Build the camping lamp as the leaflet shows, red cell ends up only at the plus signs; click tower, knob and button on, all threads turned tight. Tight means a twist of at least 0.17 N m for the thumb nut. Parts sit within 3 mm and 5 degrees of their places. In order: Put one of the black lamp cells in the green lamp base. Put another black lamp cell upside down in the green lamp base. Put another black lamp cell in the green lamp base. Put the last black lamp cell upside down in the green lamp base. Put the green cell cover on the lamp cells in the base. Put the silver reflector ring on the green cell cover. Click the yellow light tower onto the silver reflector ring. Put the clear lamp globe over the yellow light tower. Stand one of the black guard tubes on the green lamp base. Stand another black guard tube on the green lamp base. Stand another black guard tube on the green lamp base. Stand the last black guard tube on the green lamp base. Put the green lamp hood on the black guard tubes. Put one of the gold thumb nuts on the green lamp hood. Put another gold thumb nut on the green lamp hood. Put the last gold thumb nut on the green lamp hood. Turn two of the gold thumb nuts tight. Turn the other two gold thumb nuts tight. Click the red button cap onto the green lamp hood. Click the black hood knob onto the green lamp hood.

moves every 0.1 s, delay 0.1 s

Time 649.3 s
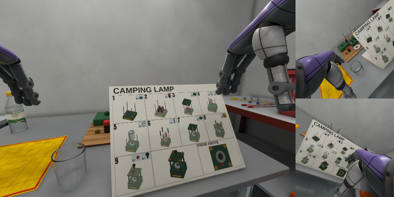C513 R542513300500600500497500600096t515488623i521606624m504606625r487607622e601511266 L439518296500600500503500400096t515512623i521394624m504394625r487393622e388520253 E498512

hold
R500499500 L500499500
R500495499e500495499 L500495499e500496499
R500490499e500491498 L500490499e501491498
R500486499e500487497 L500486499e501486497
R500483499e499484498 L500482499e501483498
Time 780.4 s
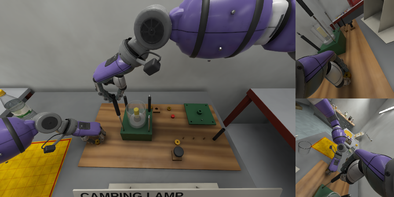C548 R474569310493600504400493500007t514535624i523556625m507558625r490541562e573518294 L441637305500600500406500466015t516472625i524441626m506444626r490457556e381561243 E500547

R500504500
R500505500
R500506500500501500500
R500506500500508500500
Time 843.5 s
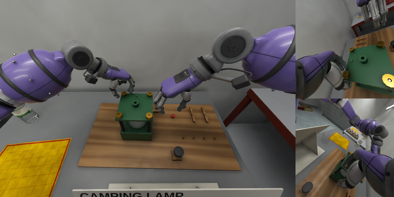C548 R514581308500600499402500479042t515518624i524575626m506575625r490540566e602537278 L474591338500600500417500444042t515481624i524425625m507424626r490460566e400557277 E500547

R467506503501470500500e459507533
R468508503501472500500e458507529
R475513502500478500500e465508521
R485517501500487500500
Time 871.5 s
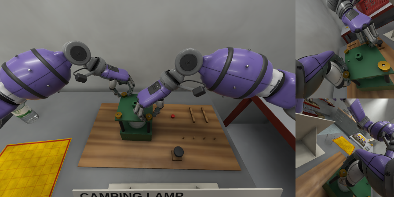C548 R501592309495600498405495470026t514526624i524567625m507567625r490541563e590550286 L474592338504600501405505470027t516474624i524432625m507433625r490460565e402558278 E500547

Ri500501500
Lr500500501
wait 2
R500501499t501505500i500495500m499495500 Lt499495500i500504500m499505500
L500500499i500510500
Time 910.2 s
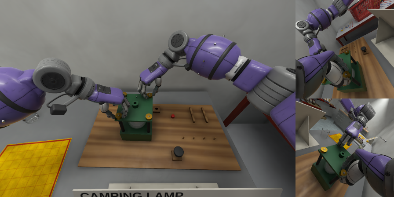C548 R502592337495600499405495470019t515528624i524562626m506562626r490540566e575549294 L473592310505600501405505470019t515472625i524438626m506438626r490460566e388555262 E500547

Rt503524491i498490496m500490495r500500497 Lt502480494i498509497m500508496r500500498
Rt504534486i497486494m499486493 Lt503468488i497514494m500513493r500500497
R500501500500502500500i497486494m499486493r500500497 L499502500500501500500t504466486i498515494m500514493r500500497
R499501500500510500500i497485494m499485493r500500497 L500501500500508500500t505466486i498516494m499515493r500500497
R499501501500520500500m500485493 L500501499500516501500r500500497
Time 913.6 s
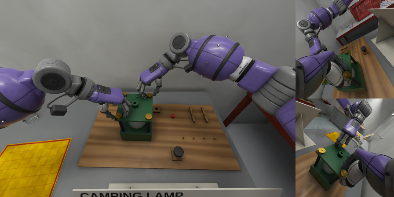C548 R502592337496600499403495478028t515525624i524568625m507568625r490540566e577548293 L473592310504600502405505470028t515475624i523432625m506432625r490460566e388555262 E500547

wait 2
Rt500505500i500495500m500495500 L500500500t500495500i501503501m500505500
Rt500510500m500490500 Li501509501m500510500
Ri500494500m500495500 L500501499t500495500i500509500m500505500
R500501500t500498500i500494500m500498500 Lt499500500m500505500
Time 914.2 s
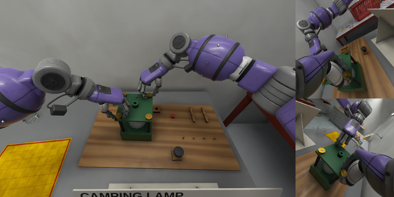C548 R502592337496600499402495478019t515529625i524563626m507563626r490540566e577548293 L473592310504600502405505470019t515472625i524438626m506438626r490460566e388555262 E500547

R499502500t501507498i499497499m499496498 Lt500492498i499503499m500503499
Rt502520493i498492496m499490495r500501498 L499502500t502479493i498508497m500509496r500500498
Rt504532487i498487494m499486493r500500497 Lt504468487i498514495m499514493r500500497
R500501501501501500500t504534485i498486494m499485493r500500497 L499501500499501500500t504466486i498515494m499515492
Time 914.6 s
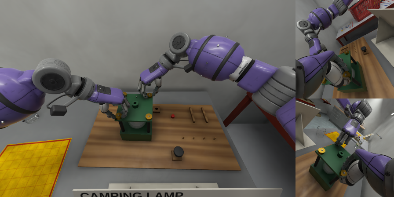C548 R502592337496600499402495478016t516530624i523561625m506561624r490541564e577548293 L473592310505600502405505470016t516470624i524439625m506439625r490459564e387555262 E500547

R500501501501508500500t503533486i498486495r500500497 L500501500499508500500t503467486i497516494m499516492r500500497
R499501501500516500500t502532486r500500497 L500501500500516501500m500516492r500500497
R499501501500521500500r500500497 L500501500500521501500i497516494
R500501502500522501500r500500497 L500501500500522500500t501469487m501514493r500499497
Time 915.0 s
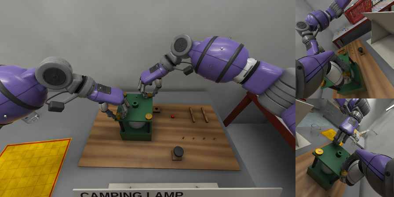C548 R502592337496600500400496497015t514531624i524560624m506562625r490540560e582548291 L473592310504600501401504488015t518469624i523438626m505440625r490459560e389556265 E500547

R500501502500522501500 L500501499500522500500t498473489i499515494m501512494e509501513
R500501502500522500500i497488496r500501498e514493494 L500501498500522500500i499515495m501511495r500499497
R500501502500522500500 L500501498500522501500t497474490m500510495
R500501503500521500500t509530487i497489496r500501498 L499501497499520501500r500499498
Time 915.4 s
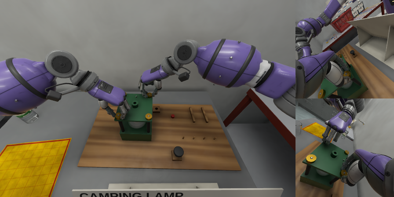C548 R502592336495600501405495530014t509532623i524559624m506562625r490541557e587546288 L473592311505600500402505522014t518469624i524437626m505442624r490458557e394557270 E500547

R501501503500514500500t511529488r500501499 L499502496499513501500t498475491i498515495m500508496
Lt497476491r500499499
Rt513527489i497491496m500486494r499501499 Lt497477491m501507496
Rt514527489 Lt496478492
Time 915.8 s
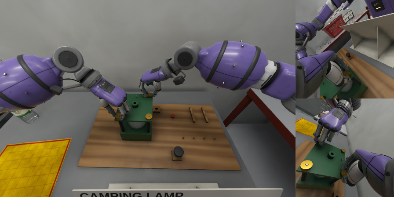C548 R502592337495600501407495537014t510532623i524560624m507562625r489543556e589546287 L473592310505600500404505529014t518469624i525437626m505442624r490457556e396557272 E500547

Lm501507497
Rt514527489
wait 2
Rt507514496i498494498m499493497 Lt497489497i499508498m500504499
R500500503t499500500i500499500m500499500 L499501497t500499500i500501500m500501500
Rt500499500i500501500m500501500 Lt500501500i500499500m500499500
Rt500499500i500502500m500502500 Lt500501500i500498500m500498500
Rt500499500i500502500m500503500 Lt500502500i500497500m500498500
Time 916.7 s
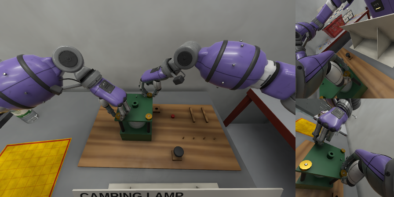C548 R502592337495600501407495537018t510529624i525562625m506562625r489543556e588545288 L473592310505600499404505529017t518471625i525436626m505440625r490457556e396557272 E500547

Rt500498500i500502500m500503500 L499501498t500502500i500497500m500498500
Rt502492500i500509500m500508500r500499504 Lt499508499i500491499m501490499r500501504
Rt504492500i500513500m500508500r501498506 Lt498512500i500485499m502482499r500501505
Rt504494500i499513500r501498508 Lt498516500i500479498m502477499r500501505
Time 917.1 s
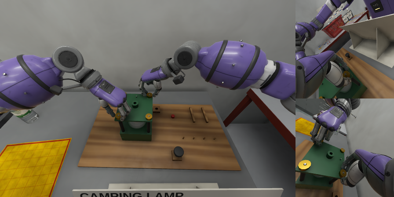C548 R502592337496600501408495538029t511524624i525568625m506569625r489542558e589545288 L473592310504600499405504529029t517476624i525430625m505433625r490458558e396557272 E500547

Ri499504501 Lt498513500i499487499m501485500r500501505
Rt502499501i499499501m500501501r500500504 Li499495500m500494500r500501505
Li499501501m500500501
Ri500497499
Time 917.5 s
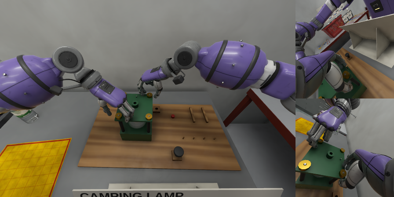C548 R502592337495600502408495538039t514520624i524575626m506573625r490540565e589545288 L473592310504600499405504529061t515490624i524414625m506415625r490459564e396557272 E500547

Ri500498500
R501500500i500499500 L500500500500501500500r500501501
R501499500 L500499500
R501491500 L495494499500497500500
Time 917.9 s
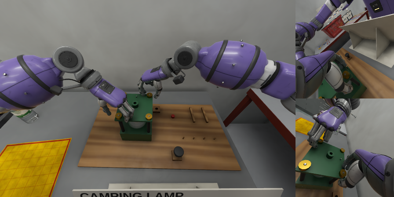C548 R502592337496600501408495538038t515520625i524573626m506573626r490541566e589545288 L473592309504600499405504530061t515491624i524415625m507415625r490460566e396557272 E500547

R501477500 L486485498500490500500
R512476501500503500500 L472480497500482501500
R533492503500507500500e522493486 L458480496500474502500
R550511504500510500500e531502477 L451483494500469502500
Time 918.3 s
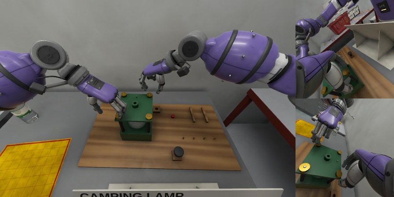C548 R512586338496600502410495544038t515520625i524573626m506573626r490541566e593542285 L459584308502600500400502501061t515491624i524415625m507415625r490460566e387552262 E500547

R555523505500511500500e532507473 L449483494500466502500
R548530504500510500500e526510475 L454485495499470502500
R541536504500508500500e520512478 L461487496499475501500
R531539503500506500500e512512485 L474491497500484501500
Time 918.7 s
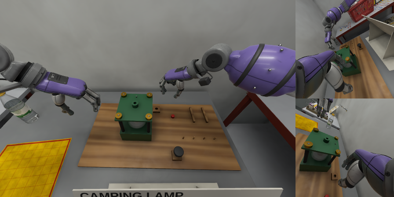C548 R529597340496600502416495554038t515520625i524573626m506573626r490541566e604546275 L443579306501600500407501465061t515491624i524416625m507415625r490460566e376540242 E500547

R522540502500504499500 L488496499500492501500
R513539502
R506538501500501500500
R501536500 L500500500500501500500
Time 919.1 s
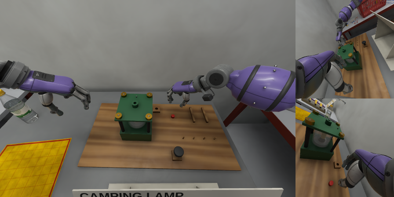C548 R535613340496600502418495557038t515520625i524573626m506573626r490541566e605552272 L440578306500600500409500458061t515491624i524416625m507415625r490460566e375538239 E500547

R500535500
R500533500
R500532500
R500524500
